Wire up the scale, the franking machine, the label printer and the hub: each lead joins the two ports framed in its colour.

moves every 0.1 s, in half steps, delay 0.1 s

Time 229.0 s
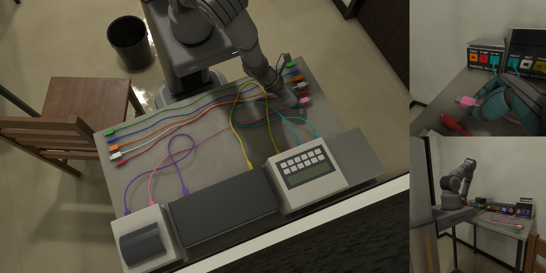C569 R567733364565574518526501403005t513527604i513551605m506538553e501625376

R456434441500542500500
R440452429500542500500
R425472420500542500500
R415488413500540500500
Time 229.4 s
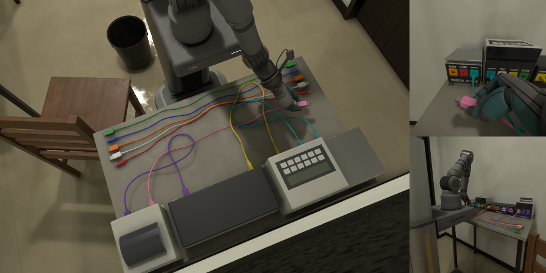C569 R561723355567574503504501400005t513527604i513551605m506538553e497617382

R407496414500538502500
R405502418500536502500t502515495
R400502423500536502500
R395502428500536500500
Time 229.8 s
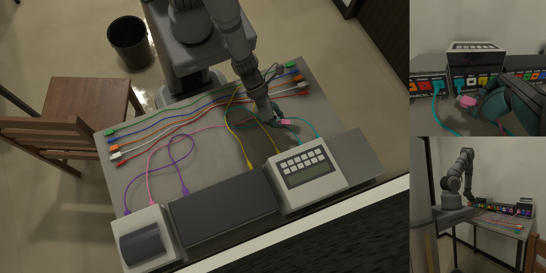C569 R545721340566574488481501402005t513527604i513551605m506538553e491615383

R392502436500536500500
R387502441500536502500
R386502447500536502500
R384502453500536502500
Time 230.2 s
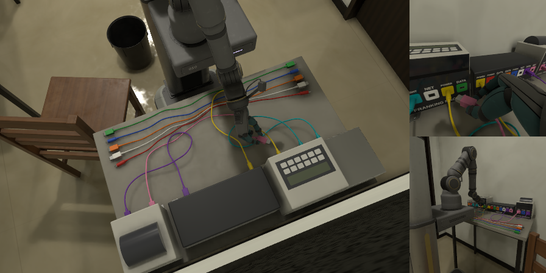C569 R526722327561574474460501408005t514527604i513551605m506538553e486615382

R383502459500538500500
R380502465500538502500
R379502469500540502500
R379502469502540502500
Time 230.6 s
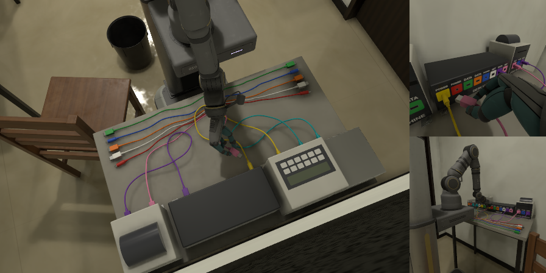C569 R505722319554575461440501420005t514527604i513551605m506538553e481615381

R380502465502540500500
R383502457500542500500
R390508448500542500500
R398514435500540502500
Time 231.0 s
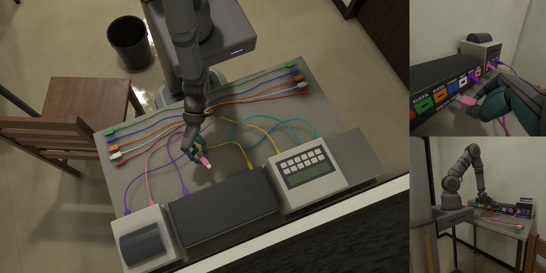C569 R481723312540575448420501440005t514527604i513551605m506538553e476616379

R413518429502536502500t501518494i503483494
R431520432502532502500t501521492i504480492
R452518443500524500500t501523491i504477490
R470516457500516500500t502525489i505475488
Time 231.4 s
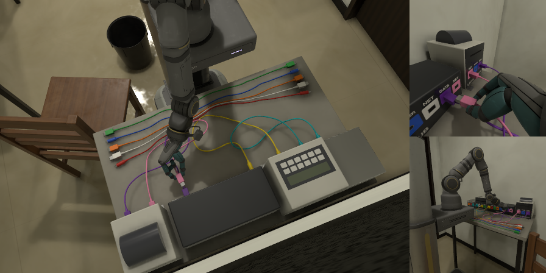C569 R465726299528576441409501458004t514528604i513551605m506538553e475622373

R482510473500510500500t502524490i505476489
R492504487t501516494i502484493m500500499
Rt501514496i503486495
hold
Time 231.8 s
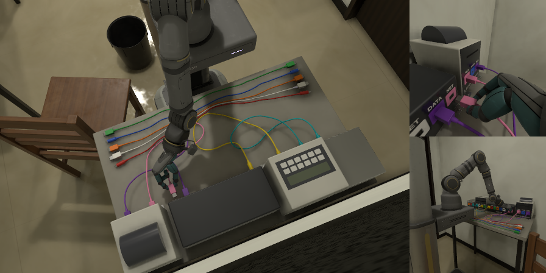C569 R462728295524576439407501464005t513527604i513551605m506538553e476625371

hold
hold
hold
R500500500
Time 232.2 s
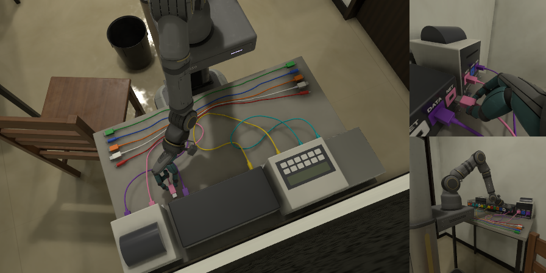C569 R462728295524576439407501464005t513527605i515551606m506538552e476625371

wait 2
R503502492500504498500
R504504486501508496500
R507504483
R504502484
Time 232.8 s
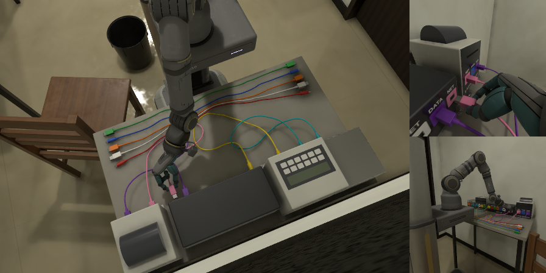C569 R463728293524576439406502466005t513527605i515551606m506538552e477626370

R504500488
R503498490500502500500t502515495
R505500493500506498500
R509500493500510498500
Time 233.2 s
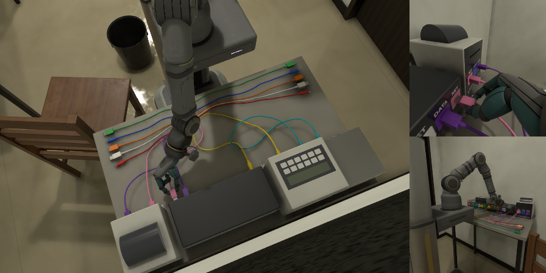C569 R463729291523575439405503468005t513527605i515551606m506538552e478626369

R507500493500508500500t503516494i501484494
Rt504519493i502482493
Rt505522491i503479491
Rt505524490i504476489
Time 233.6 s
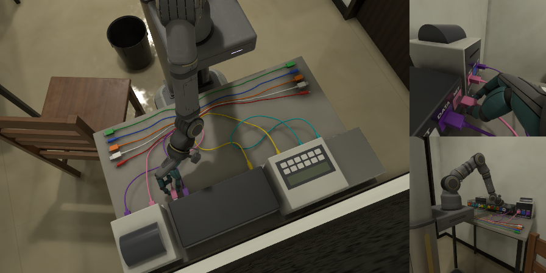C569 R464728291521575438404503472004t513528604i514551605m506538552e479627369

R503500496500500500500t505527488i504474487
R503500496t506529485i506472485
hold
Rt506529486
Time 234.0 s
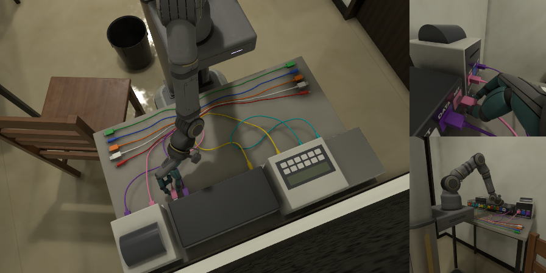C569 R464728291521575438404503472004t513528604i513551605m506538552e480627369

Rt506533482i507468481
R501500492500496500500t507537477i509464476
R504502486500492500500t507538476i509463475
R507502483500496500500
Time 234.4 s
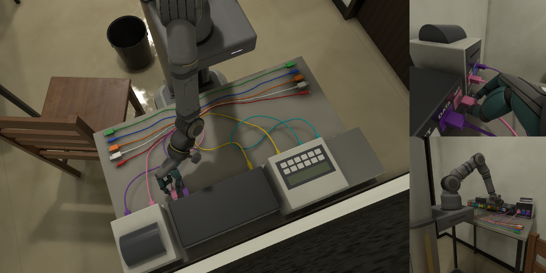C569 R464728291521576438404503471003t513529604i513551605m506538552e480627369

R511502481500504500500
R513500480500510500500
R515498480500512500500
R515500478500510500500
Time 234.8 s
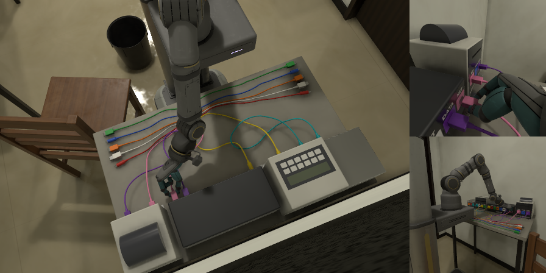C569 R465729289519576438404503474002t511530603i513552605m506538552e481628368

R516500476t510535478
R513502478498502500500t509535478i509460474
hold
hold
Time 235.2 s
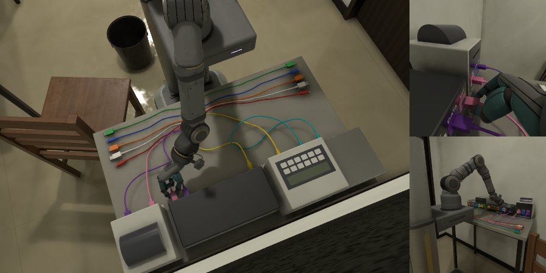C569 R465728288516576437402503478001t506533602i513554606m506538552e483629368

hold
hold
R503502492500494500500t506518493i504476491
R498500500498492500500t500499500i500499500
R498500500i499501500
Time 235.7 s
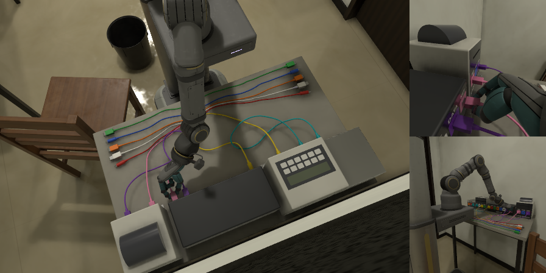C569 R465728288517576437403503477001t506533602i515555606m506538552e483629368

Rt500499500i498501500
Rt500499500i499501500
Rt501498500i500502500
Rt501497500i500503499
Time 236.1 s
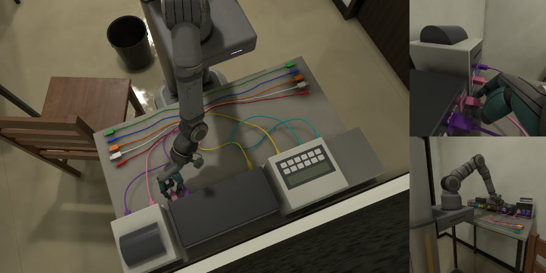C569 R465728288518575437403503475005t505530602i512557606m506538552e482628368

Ri500502499
Rt500499500i500499500
R498500502
R495502509500494502500
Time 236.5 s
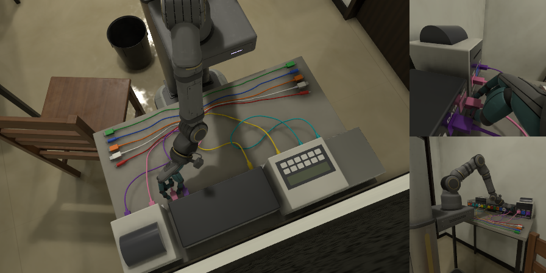C569 R465728288518575437403503475008t506528602i512558606m506538552e482628368

R490504517497488504500
R486506524497482504500
R488506525495482503500
R493504517498486502500
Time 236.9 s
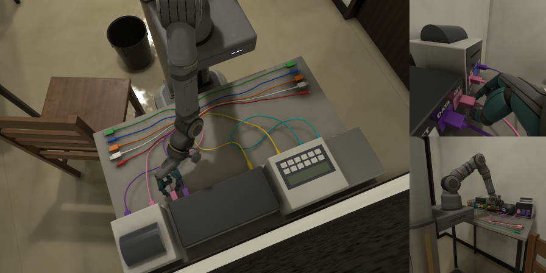C569 R463729292522575437406500467008t506527602i512557606m506538552e478627369

Rt503497501m500499504
R500500502t505496502m500499505
Rt505496502i500499499m500500505
Rt504497501m499500504
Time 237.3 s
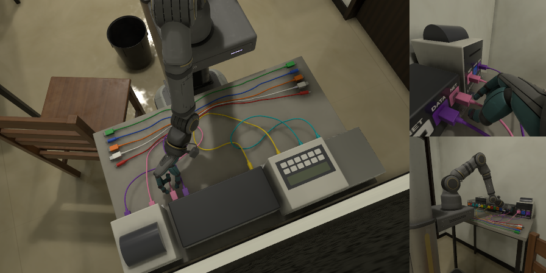C569 R463730293524574438407500464010t510524604i513557606m506537557e477627369

Rt503501501i501495500m499499506
R496498499t501504500i500495500
R494498501t501504500i500495500m500500503
Rt500504500i500494500
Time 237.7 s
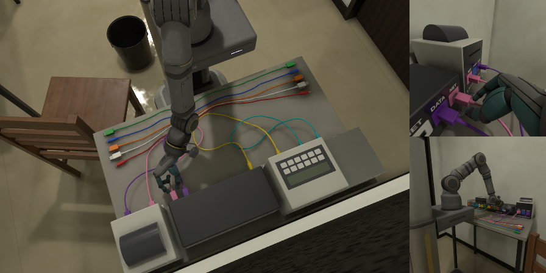C569 R462729293524574438407500464005t512526604i513552605m505536562e477627369

Rt500504500
R500498498i501494500
R504496499t500504500i501494499
R507496495500502500500t500504500i501494499
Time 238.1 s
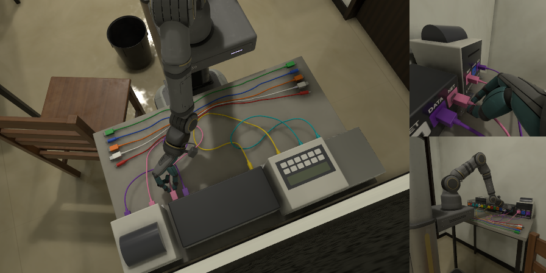C569 R462729293524574438407500464000t512530604i514546606m505536563e477627369

R509498493500504500500t500501499i500498499
R512498490500506500500t501506498i501492498m500500499
R514500488500508500500t502510497i502488496m500500497
R514500486500508500500t502511497i502486495
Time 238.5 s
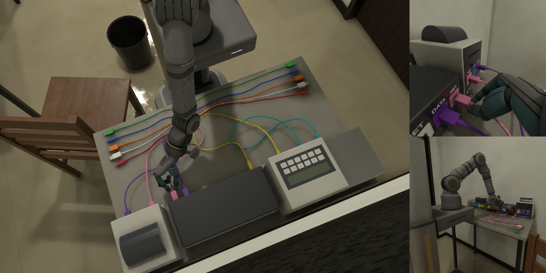C569 R463729293522575437406500467000t511531604i513546606m505537561e479627369

R516500484500506500500m500500497
R517500480498504500500m500500497
R515500478
R514500476t503510497m500500497
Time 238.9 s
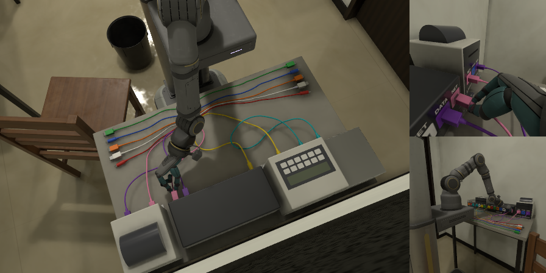C569 R464729292519575436404500471000t511532604i513546606m505537558e480627369

R512498475
hold
Rm500500498
hold
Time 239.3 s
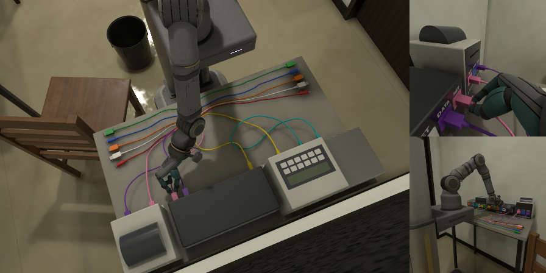C569 R464729291519574436404500471000t511533604i513547606m505537555e481628368

hold
R505500495500494500500t503508497i502487495
R497498504500492500500t502503499i501494497m500500502
R495494509500490500500t502496501i500502499m500500503
R494488513500492498500t502498500m500500507
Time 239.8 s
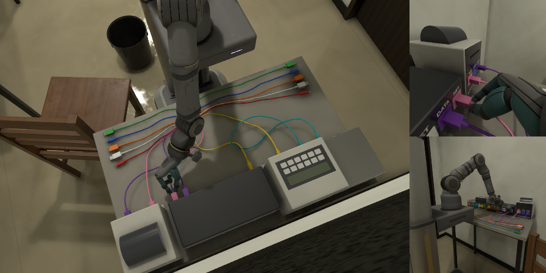C569 R464729291521575437405500469000t511532604i513547606m505537555e479627369

R490478517500502500500t501493500i499506499
R485470518502516500500t500495500m500500504
R479468521504530501500m500500502
R472470524506540501500i500501500
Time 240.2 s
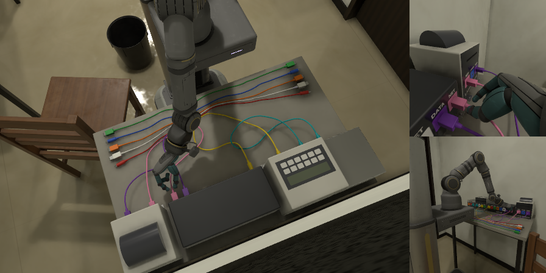C569 R461725294518575436404500472006t512526604i513552605m505537562e480623372

R468480528506544501500
R463490531506546501500
R461498531506546501500
R461502531506546501500
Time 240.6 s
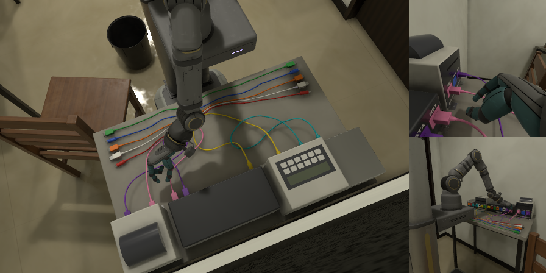C569 R456722299504577436400500495006t512526604i513553605m505537562e483621374

R461502531506546499500
R461504533506546499500
R459502532506546499500
R459504531506546499500
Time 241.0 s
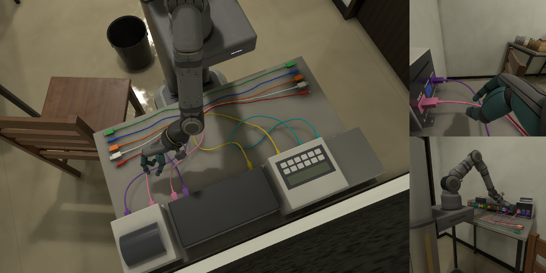C569 R448722305484579441403500526006t512526604i513553605m505537562e482623373

R459504531507546497500
R459504531507546497500
R459506531505544497500
R460510529505544497500
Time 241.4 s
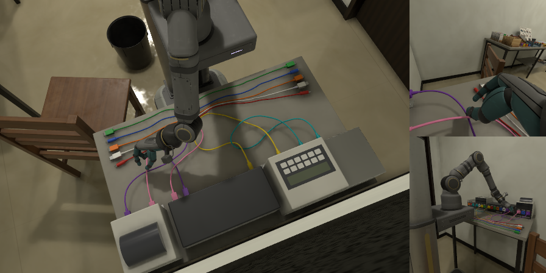C569 R440723311470582450415500552006t512526604i513553605m505537562e479625371

R460514529505544497500
R460516529505546497500
R460518527505542497500
R462520525505538497500
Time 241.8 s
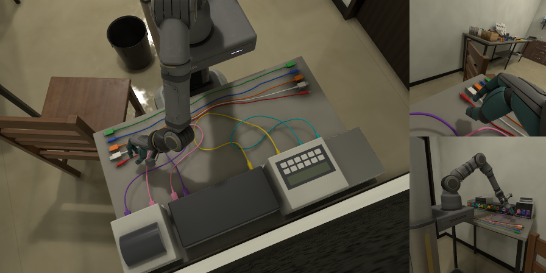C569 R432725317460583462432501573006t512526604i513553605m505537562e475629367

R471518520503530496500
R478516515502524498500
R487508508
hold
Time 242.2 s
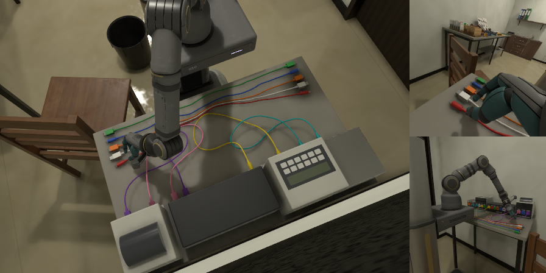C569 R427729320455585471446500584006t512526604i513553605m505537562e472633365

R498500500500502500500
hold
hold
R493508495
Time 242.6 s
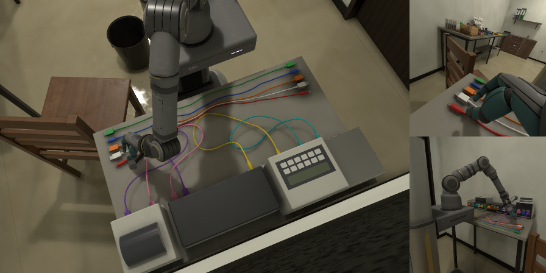C569 R426729320455585472448500585006t512526604i513553605m505537562e472633365

R483518490500502500500
R474532484500504500500
R471538480
R478540485
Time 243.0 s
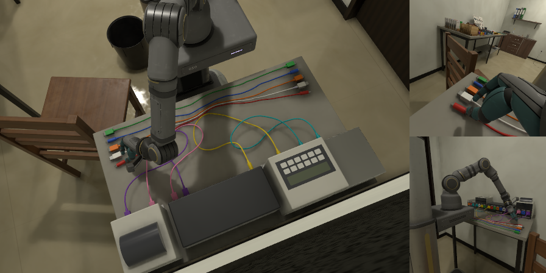C569 R423733319454585473449500586006t512526604i513553605m505537562e470639362

R487536490
R496526497
R498516498
R500508500
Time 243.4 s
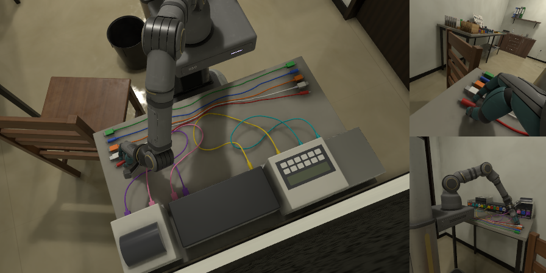C569 R421738317454585473449500586006t512526604i513553605m505537562e469643360

R500504500
Ri499501501
Rt500502500i500500501
R500502500500502500500t500504500i500496500
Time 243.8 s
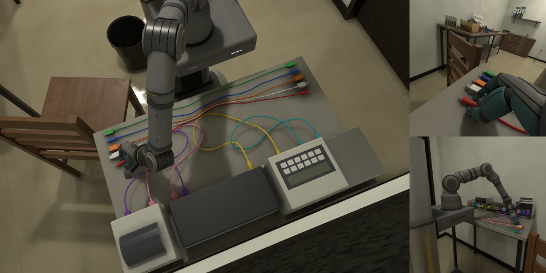C569 R421739317454585473449500586006t513526604i513553605m505537562e469644360

Ri501495500
Rt500504500i501494500
Ri500499500
Rt499504499i500496498
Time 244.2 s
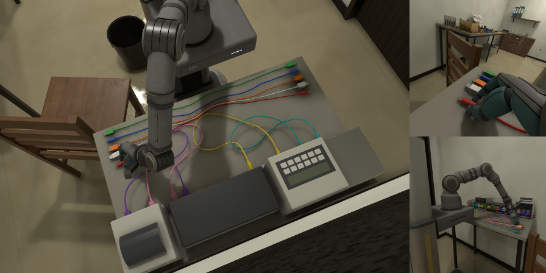C569 R421739317454585473450500587002t514528605i514549606m505537562e469644360

Rt500508497i501492496m500500497
Ri501492497
hold
Rt500508498m500500497
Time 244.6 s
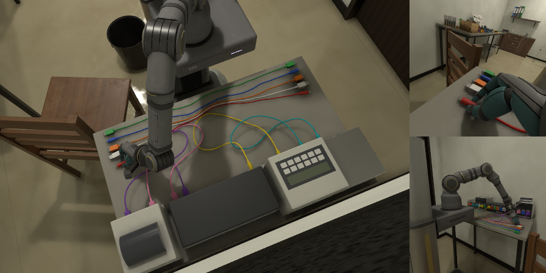C569 R421739317454585473450500587001t514528604i513548605m505537560e469644360

hold
Rm500500497
hold
Rm500500497
hold
R500496500
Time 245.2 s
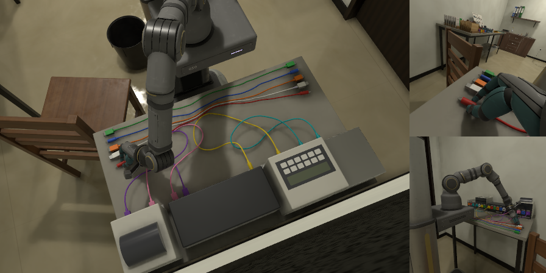C569 R421739317454585473450500587001t514529604i513548605m505537555e469644360

R500488500m500501498
R497474504500502500500t499507498i501494498
R495466509500504500500t500504499i501496499m500501500
R486472524500510500500m500499502
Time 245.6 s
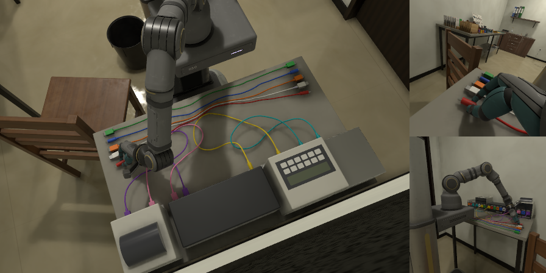C569 R421736318454585474451500587002t513529604i513549605m506538553e469641361

R479484535500514500500i500496499m500499503
R479494535500514500500i500496499
R484498526500510500500
R492500515502506500500
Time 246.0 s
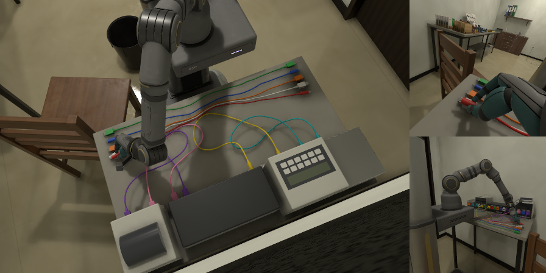C569 R418734323452585477457500590002t513529604i513549605m506537556e467638363

hold
R500500502
hold
hold
R500504500500496500500
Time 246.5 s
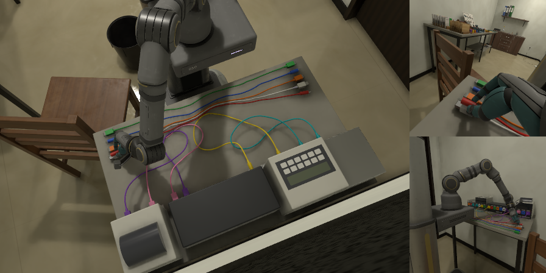C569 R417734324452585478459500591002t513529604i513549605m506537556e467638363

R500508500500494500500
R500510502500494500500
R500512502
R500512500
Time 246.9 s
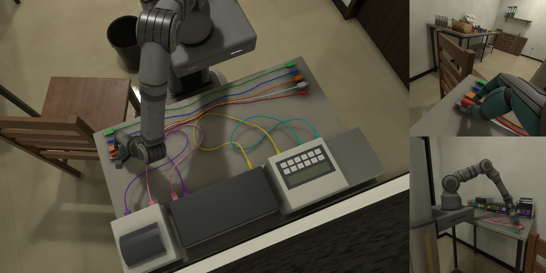C569 R417735324452585477456500590002t513529604i513549605m506537556e467639363

R500512500
R500510500
hold
hold
R500510500t500505499
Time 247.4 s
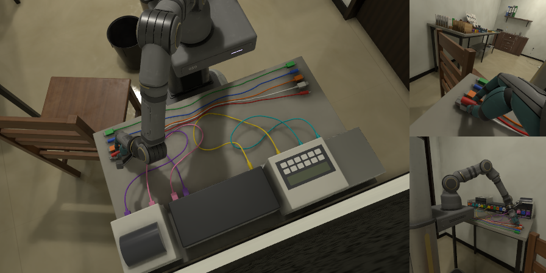C569 R417736324452585477456500590002t514528604i513549605m506537556e467639362

Rt500506498i501495498
R500512498i501495499
R498510498
Ri500496499
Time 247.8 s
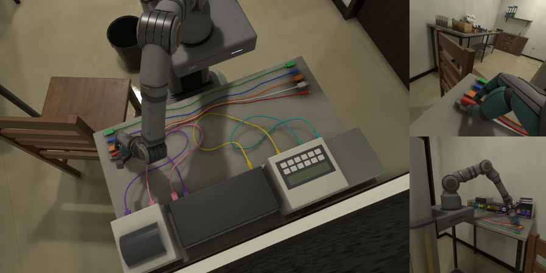C569 R417737325452584477456500590002t514528604i514548605m506537556e467640362

R498510498
hold
R500508498t500508498i501495499
R503496494500496500500t500513496i501490497m500500499
R506480489500490500500t501516494i502487495m500500498
R511460481500484500500
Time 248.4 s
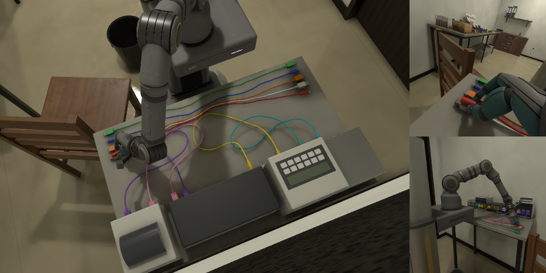C569 R417736324452585476455499589001t514529604i513549606m506537556e468639362

R520444475500476500500t501512496i502487495m500500498
R529436468500468500500t500507498i501492497m500501498
R538436463500460498500t500506499i501493498
R545448466500456498500
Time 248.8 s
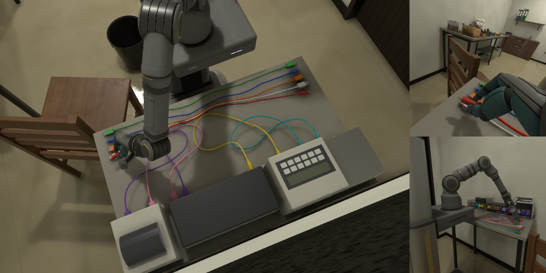C569 R421727319457585469441500581001t514529604i513549605m506538553e471630367

R551464469500456498500t500507498m500500501
R554480473500456500500
R558490476502456500500
R559494480502454500500
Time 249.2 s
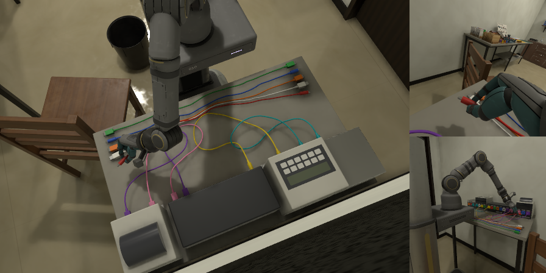C569 R430720313467585459422500562002t513529604i513549606m506538554e475624371

R561494481502454498500
R567496483500454498500
R575498486500456498500
R588500492500456500500
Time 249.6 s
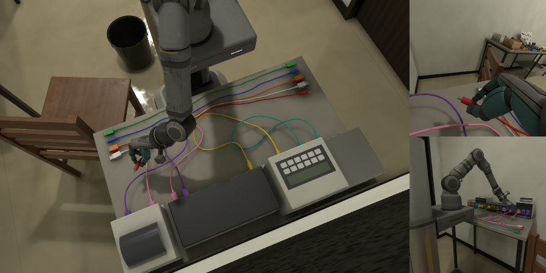C569 R442720310480585452407500538002t513529604i513549606m506538554e478620375

R601502498502456500500
R612504506500458500500
R619506513500460498500
R623508518500464498500
